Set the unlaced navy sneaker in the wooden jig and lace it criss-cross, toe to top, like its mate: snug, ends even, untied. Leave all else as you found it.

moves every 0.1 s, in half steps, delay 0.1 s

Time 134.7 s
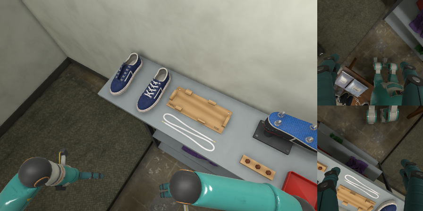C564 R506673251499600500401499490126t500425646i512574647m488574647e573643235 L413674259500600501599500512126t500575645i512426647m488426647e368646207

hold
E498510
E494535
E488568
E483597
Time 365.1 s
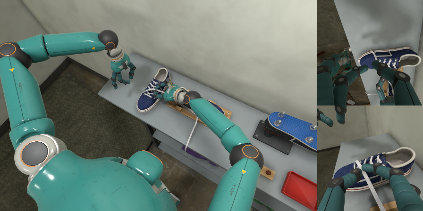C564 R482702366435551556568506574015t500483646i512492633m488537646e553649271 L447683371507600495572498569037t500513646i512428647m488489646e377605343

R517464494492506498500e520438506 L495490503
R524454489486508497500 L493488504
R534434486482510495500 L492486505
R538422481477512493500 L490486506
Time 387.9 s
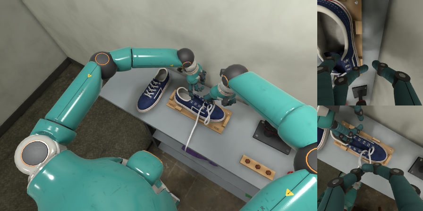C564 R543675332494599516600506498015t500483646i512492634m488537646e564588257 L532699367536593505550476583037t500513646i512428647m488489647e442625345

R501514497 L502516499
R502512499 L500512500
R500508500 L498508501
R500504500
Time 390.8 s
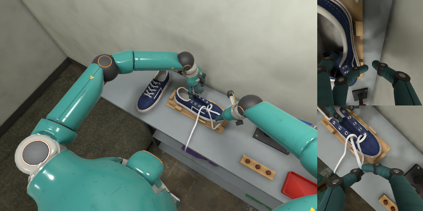C564 R554690321492597525597502524015t500483646i512492634m488537646e575594246 L532703367536593505550476583038t500513646i512426645m488489647e443627345

Li500503502
Li500503502
Li500503502
Li500504502
Li500506502
Li500505502
Li500503501
Li500502500
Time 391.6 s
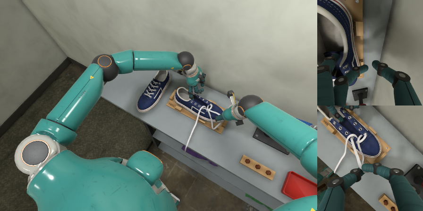C564 R554690321492597525597502524015t500483646i512492634m488537646e575594246 L532703367536593505550477583037t500513646i512427647m488489647e443627345

Li500499499
Li500498499
R499504498500502500500 Li500499499
R498508494498506501500 Li500500499
R497512488498510504500 Li500501500
R496514483498512504500 Li500502501
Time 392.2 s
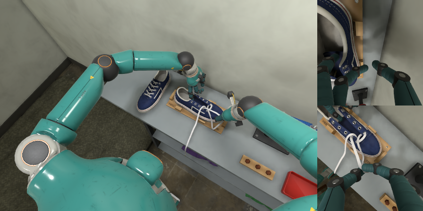C564 R553691319492597524598503520015t500483646i512492634m488537646e575595245 L532703367536593505550476583038t500513646i512427646m488489647e443627345

R496516483498514504500 Li500503502
R496516483499514503500e497494502
R496518483499512503500 Li500503502
R496518486499512506500
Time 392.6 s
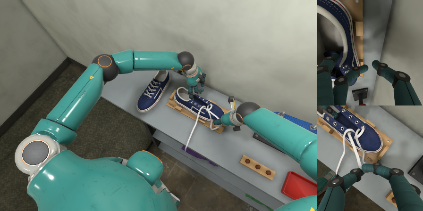C564 R552695316492597524599506510015t500483646i512492634m488537646e575594245 L532703367536593505550476583037t500513646i512427647m488489647e443627345

R494520487502512506500 Li500503502
R495522489503512505500 Li500503501
R495522489503512505500 Li500502500
R494520490504510507500e509514492 Li500498499
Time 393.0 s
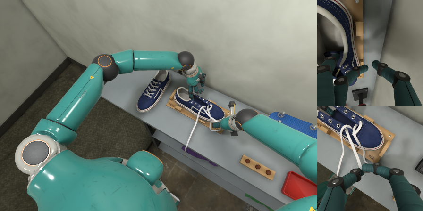C564 R551700313490596527599510501015t500483646i512492634m488537646e576595245 L532703367536593505551477583037t500513646i512428647m488489647e443627345

R495516492503508505500e512520490 Li500497498
R497510495502506503500e511516491 Li500498498
Li500498498
Li500500499
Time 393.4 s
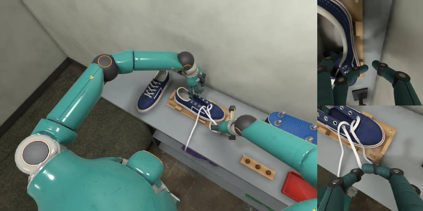C564 R551702312489595529599513497015t500483646i512492634m488537646e578598243 L532703367536593505550476583038t500513646i512426646m488489647e443627345

R500500500 Li500501501
Li500503502
hold
Li500503502
Li500503502
Li500504502
Li500505502
Li500506502
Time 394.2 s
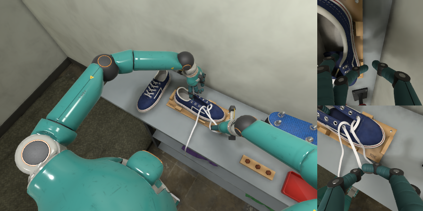C564 R550702312489595529599513497015t500483646i512492634m488537646e578598243 L532703367536593505550476583037t500513646i512429647m488489647e443627345

Li500504501
Li500503500
Li500501500
hold
R499498503 Li500499500
R499494506
R496488509497498499500 Li500499500
R497482514495496496500
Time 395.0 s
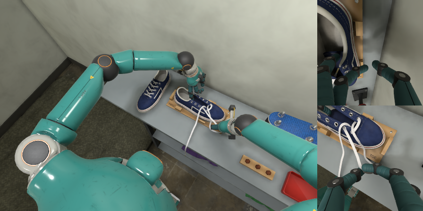C564 R550701313489595528599512498015t500483646i512492634m488537646e578598243 L532703367536593505550476583037t500513646i512428647m488489647e443627345

R496480517495496496500 Li500498499
R498480520497494495500
R498482520497492495500
R498482520497490495500 Li500497499
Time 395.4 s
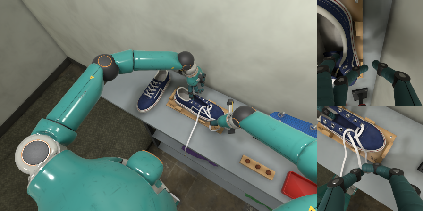C564 R550697317491596525600509502015t500483646i512492634m488537646e576597246 L532703367536593505550476583037t500513646i512428646m488489647e443627345

R497482521497490495500
R498484523497488492500
R496486524497488492500 Li500499500
R496486524496488493500 Li500501501
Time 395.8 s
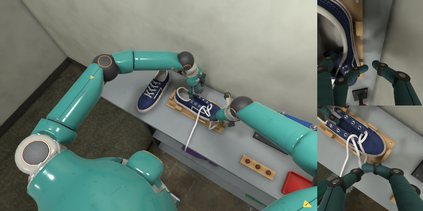C564 R549693322494597522599504510015t500483646i512492634m488537646e573596250 L532703367536593505550476583038t500513646i512426646m488489647e443627345

R494488520496490493500 Li500503501
R495490515497494495500 Li500505501
R496494509498496497500 Li500504501
Li500505501
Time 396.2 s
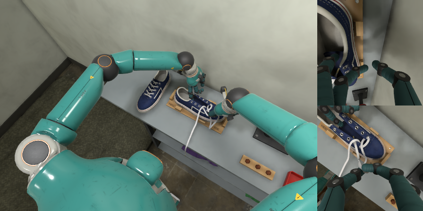C564 R548691325496598519599501516015t500483646i512492634m488537646e571596253 L532703367536593505551476583037t500513646i512427646m488489647e443627345

R501500502 Li500505502
hold
Li500504502
Li500502502
Li500501501
